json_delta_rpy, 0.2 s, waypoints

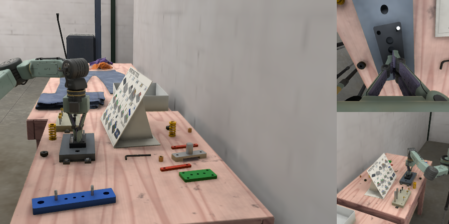R 579 4 62, 0 0 -100, 93 -38 0, 0. Base. Camera 345 -1299 497, 40 88 -25, 91 -40 4

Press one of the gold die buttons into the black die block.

{"arm": {"position": {"x": 0.0, "y": 0.0, "z": 10.0}, "rotation": {"roll": 0.1, "pitch": 0.6, "yaw": 0.1}, "grip": 0.18}, "base": {"forward": -0.2, "left": 0.1, "turn_left": 0.0}}
